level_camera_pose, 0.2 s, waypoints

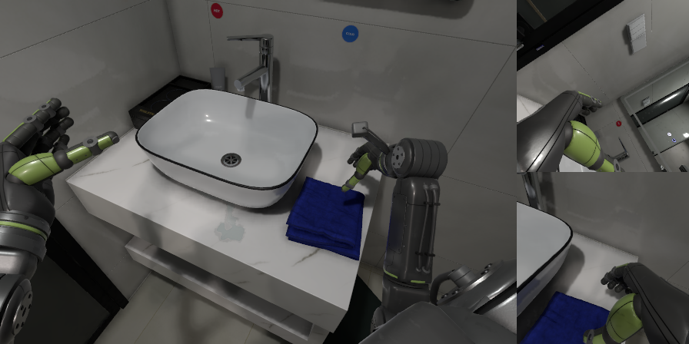R 220 492 476, -37 92 16, 40 0 92, 78, tips 15 0 124, 21 93 125, 4 94 125, -12 94 122, -27 94 108. L -232 220 304, 55 -17 82, 83 1 -56, 96, tips 15 12 123, 21 -106 124, 4 -106 125, -13 -107 122, -28 -104 102. Camera 592, 0 71 70, 100 0 0
R555623369463592516540500592078t500500500i500500500m500500500r500500500l500500500 L442555326555483582583501444096t500500500i500500500m500500500r500500500l500500500

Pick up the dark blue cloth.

R555629369467594511537502593078r500501500l500501500
